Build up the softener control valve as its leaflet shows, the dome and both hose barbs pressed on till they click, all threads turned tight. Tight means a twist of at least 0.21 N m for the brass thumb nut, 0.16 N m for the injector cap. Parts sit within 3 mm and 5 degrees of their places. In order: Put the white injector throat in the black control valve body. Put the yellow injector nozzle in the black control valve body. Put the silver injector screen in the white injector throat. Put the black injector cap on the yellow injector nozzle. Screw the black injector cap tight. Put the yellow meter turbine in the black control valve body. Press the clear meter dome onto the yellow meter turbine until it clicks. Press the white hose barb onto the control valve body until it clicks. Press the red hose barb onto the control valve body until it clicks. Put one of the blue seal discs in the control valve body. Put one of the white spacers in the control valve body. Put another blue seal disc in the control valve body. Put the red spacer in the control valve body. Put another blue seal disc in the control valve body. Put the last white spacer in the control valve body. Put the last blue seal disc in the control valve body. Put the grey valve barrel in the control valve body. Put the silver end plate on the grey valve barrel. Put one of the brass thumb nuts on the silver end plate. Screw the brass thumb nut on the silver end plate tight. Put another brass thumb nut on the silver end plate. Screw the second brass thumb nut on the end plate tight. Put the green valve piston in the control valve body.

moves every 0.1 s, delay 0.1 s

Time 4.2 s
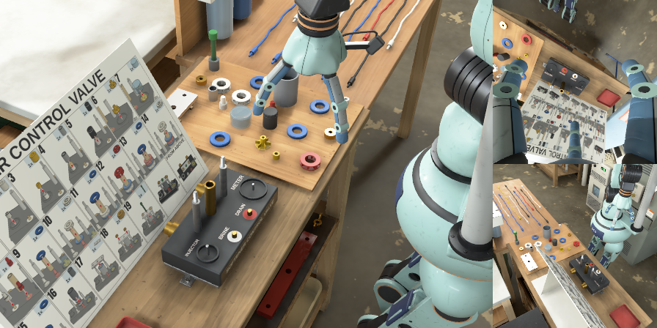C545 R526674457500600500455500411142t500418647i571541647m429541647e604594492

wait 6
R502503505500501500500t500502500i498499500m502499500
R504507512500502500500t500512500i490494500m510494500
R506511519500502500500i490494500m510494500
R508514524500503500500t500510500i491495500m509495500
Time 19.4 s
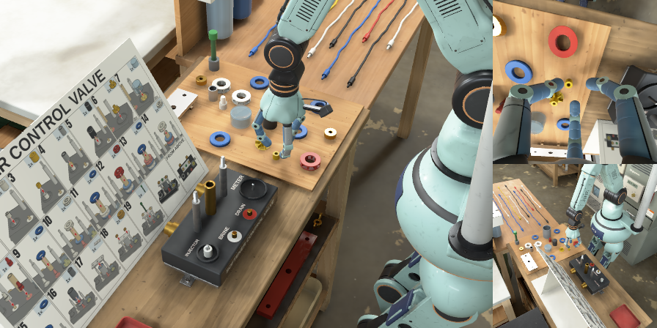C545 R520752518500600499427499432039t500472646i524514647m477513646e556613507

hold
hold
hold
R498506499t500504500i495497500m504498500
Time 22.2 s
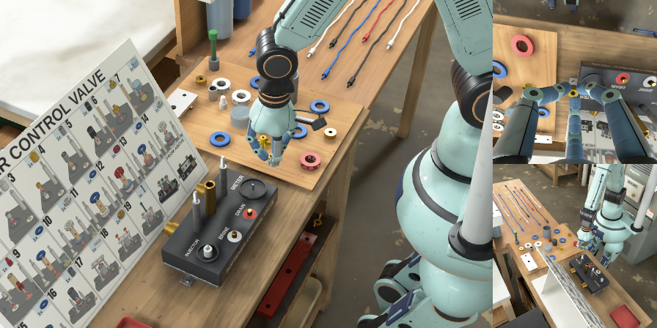C545 R514736491500600501423500436010t500485646i509506647m489507646e566604491

R479485453499503500500
R476487454499503500500
R473490455499503500500
R470493456499503500500
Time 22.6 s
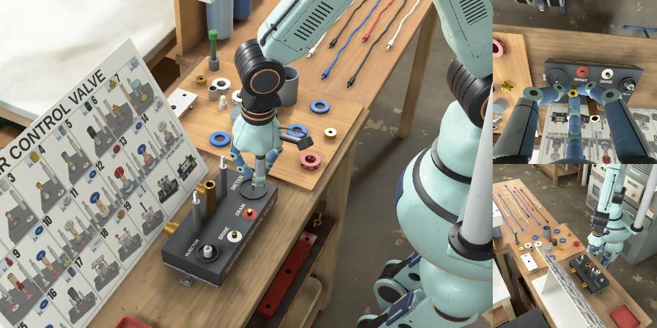C545 R505729471500600501420500440010t500485646i509505647m489506646e565605483

R469498458499503500500
R469504463499503500500
R471510468
R476518475500502501500
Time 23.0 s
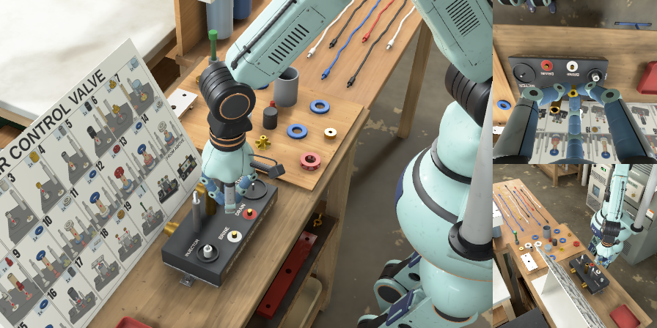C545 R492728452501600500417501444010t500485646i509505647m489506646e556611475

R482524482500502501500i491493494m509494495
R489525490
R494521496
R498513499t500507496i492494495m507495496
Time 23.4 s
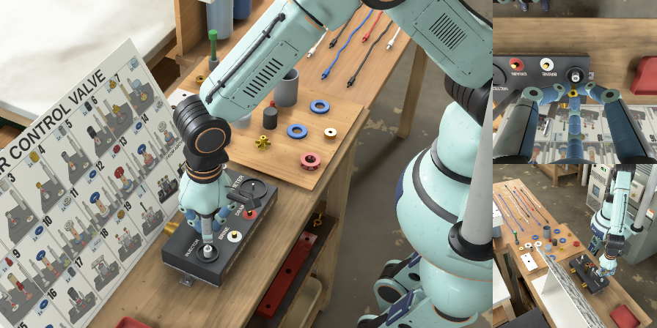C545 R484737444500600501416501446010t500485646i509505646m489506646e547620469

Rt500506497i494495496m505496497
hold
hold
R500503499499500500500
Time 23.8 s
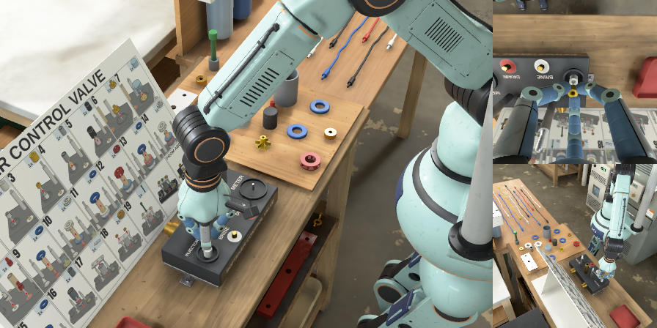C545 R483740444500600500416500445011t500484646i510505646m488506646e545622468

R500506499
R500507500
R500506500
R500508500
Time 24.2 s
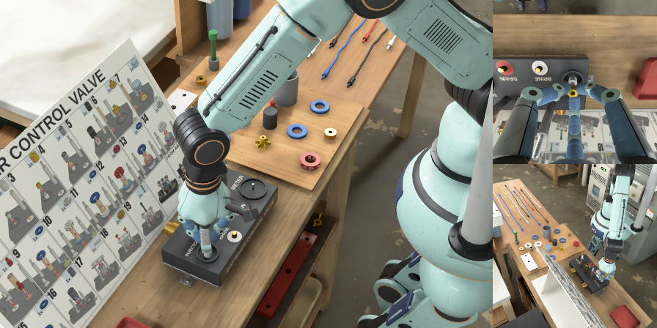C545 R483742443500600499416500445011t500484646i510505646m488506646e544623468

R500509500t500507497i493495496m506495497
R500506500
Rt500508497
hold
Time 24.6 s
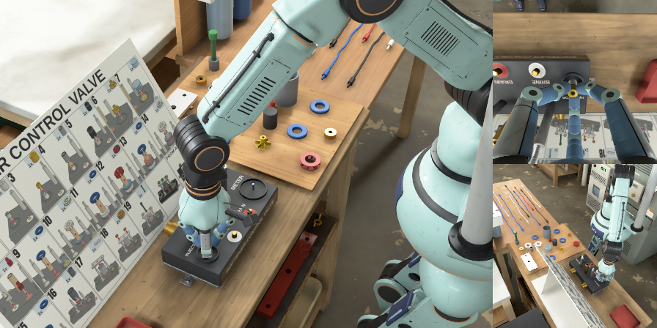C545 R483745443500600499416500445011t500484646i510505646m488506646e543624468

hold
Rt500504498i496497498m504497498
R500498500t500499500i500499500m501500500
R500495500t500497500i502501500m498501500
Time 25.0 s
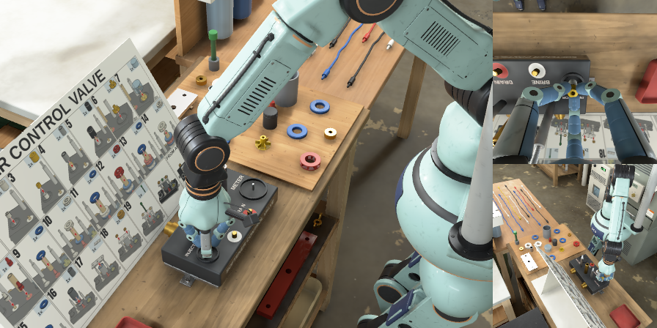C545 R483745443500600499416500445011t500485646i510505646m488506646e543624468

R500491500t500496500i504502500m496502500
R500482500t500490500i512507500m490506500
R500473501t500486500i516510500m486508500
R500465504t500490500m489507500
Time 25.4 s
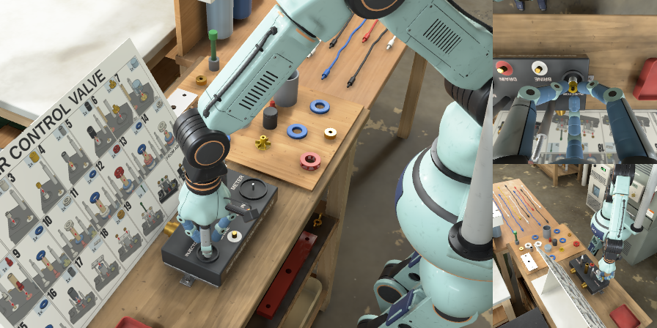C545 R483741443500600499416499445020t500479647i514507647m484508646e545622469

R500463507i508505500
R500465514t500499500
R500470521
R499475528500501500500
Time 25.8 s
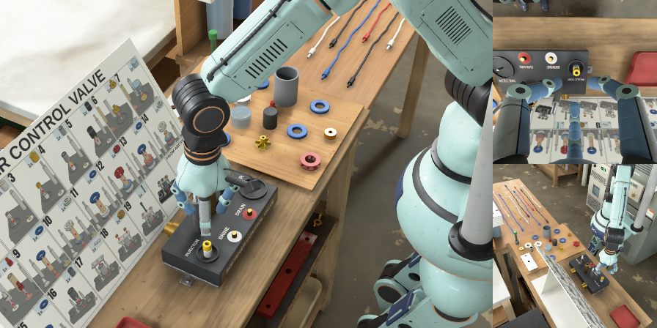C545 R483726447500600499416499445045t500470647i527515647m473515646e552615472

R499479535
R500484543500501499500
R500490548
R499495552501501500500
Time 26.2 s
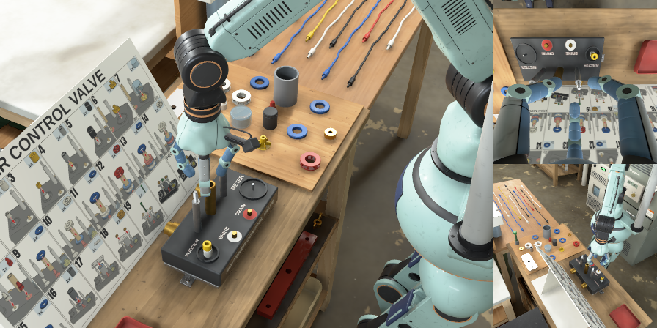C545 R483716462500600499416499446046t500469647i527515647m473515646e557610480

R499499553
R500502553501501500500
R500505553
R499508553500502500500
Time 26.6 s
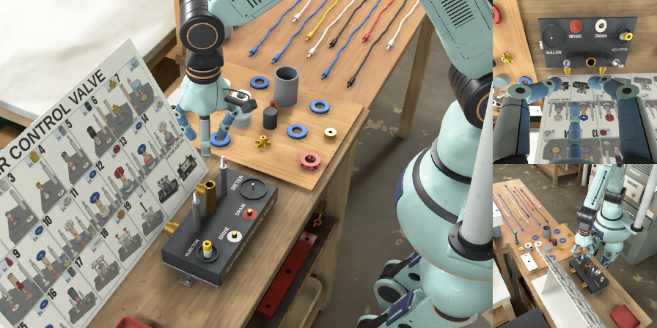C545 R483715485500600499415499448046t500469647i527515647m473515646e558609489

R499510552
R500511552501501500500
R500512552
R499514551501501500500
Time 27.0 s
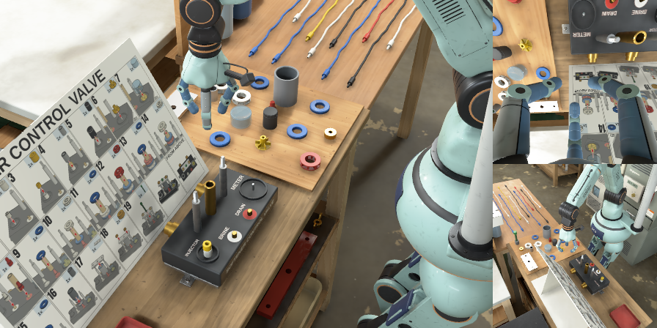C545 R483719508500600499414499449046t500469647i527515647m473515646e556611497

R499516551
R499517551501501500500
R500518551501502500500
R500519549
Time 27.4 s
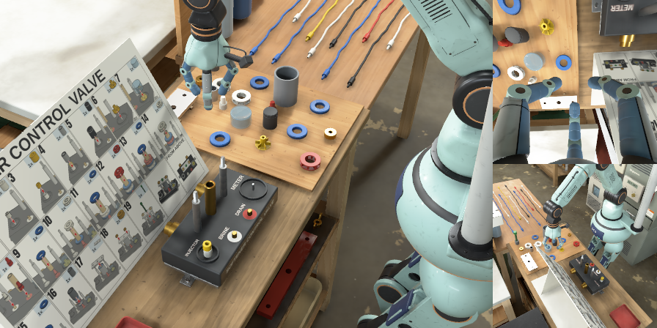C545 R482726530500600499413500450046t500469647i527515647m473515646e551617507

R500520549
R499522549501501501500
R499524547
R500526544501501500500
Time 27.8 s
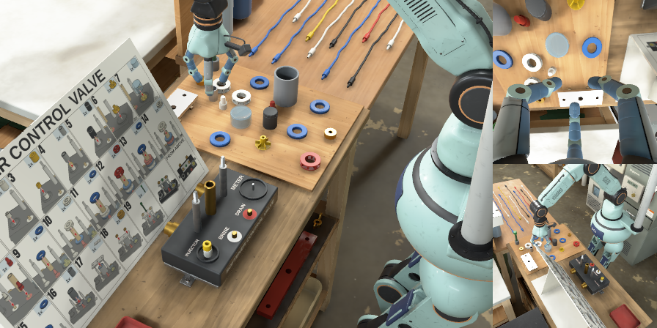C545 R482736554500600499412499452046t500469647i527515647m473515646e546628521

R500528540
R500525529
R500520517
R500510507
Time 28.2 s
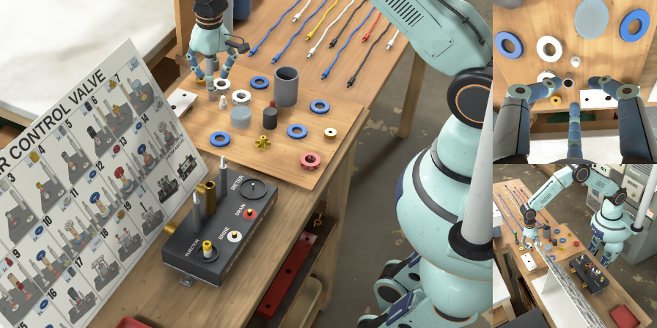C545 R482746569500600499412500452046t500469647i527515647m473515646e543636529

R500503502
R500500500500501500500
hold
hold
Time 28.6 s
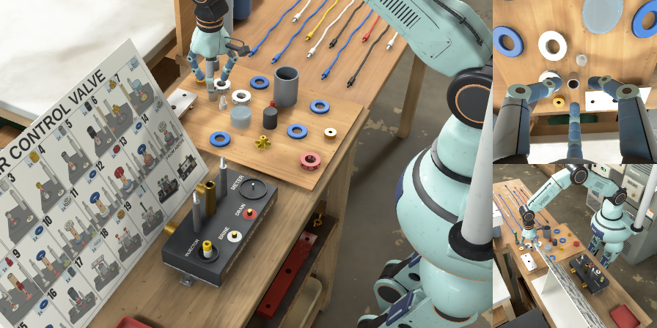C545 R482749571500600499412500453046t500469647i527515647m473515646e542639530

R500507501501500501500t500505500i495498500m504498500
R501514502
R501515501t500505500i495498500m504498500
R500512500t500505500i495497500m504498500
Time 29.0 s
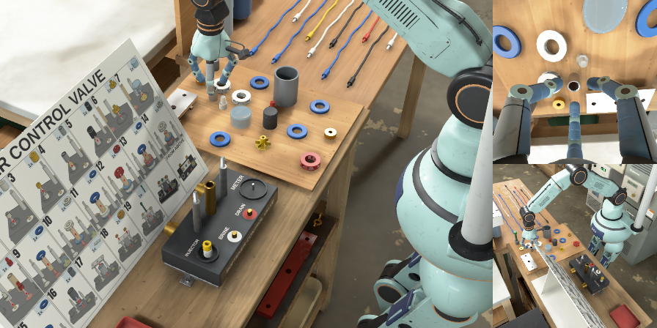C545 R482752571499600500412500453040t500473647i524514647m475514646e541640531

R500510500t500505500i496497500m504498500
R500508500t500505500i495497500m504498500
R500504500t500505500i495497500m504498500
Rt500505500i495497500m504498500
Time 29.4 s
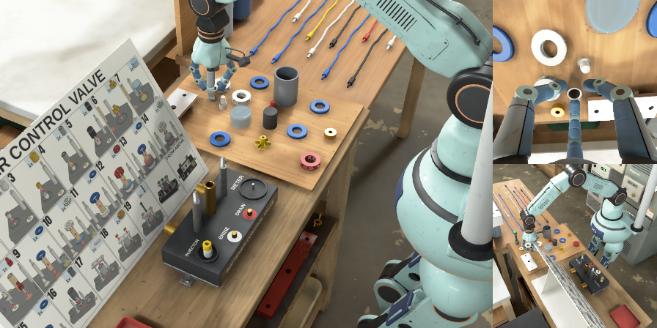C545 R482756571500600500412500453029t500479647i519511647m480512646e540642531

Rt500505500i495497500m504498500
Rt500505500i495497500m504498500
R500499500t500501500i499499500m502499500
R500496500t500503498i495497497m504497498
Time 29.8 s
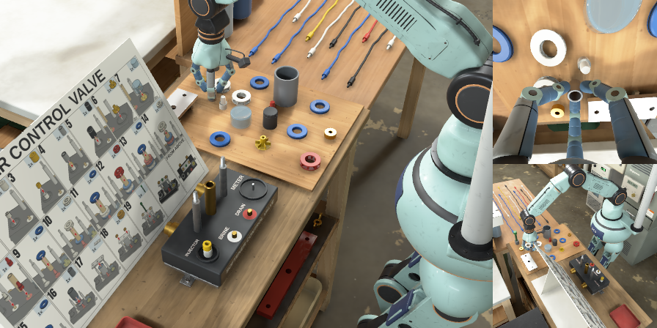C545 R482757571499600500412499453020t500483647i515509648m483510647e540642531

R500492500t500506496i491495494m508495495
R500487500t500509496i488493493m511493494
R500482499t500509496m511494494
R501476492i490494495
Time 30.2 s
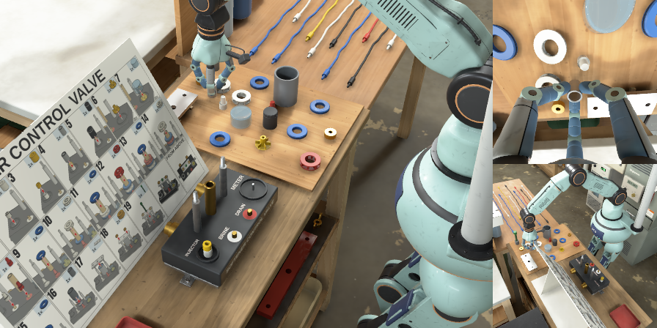C545 R482753571499600500412499453018t500484646i514508646m484509646e541640531

R501472483500499500500m511495495
R500470471
R500469460
R501470454500499499500
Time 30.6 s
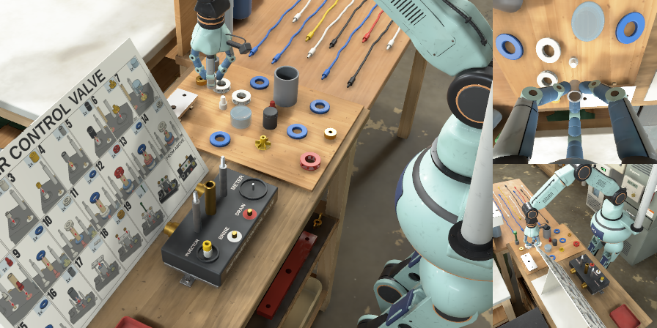C545 R482740562499600500412499453018t500484646i514508646m484509646e546628522

R501473451
R500476450499499499500
R500478449
R501480449499499500500
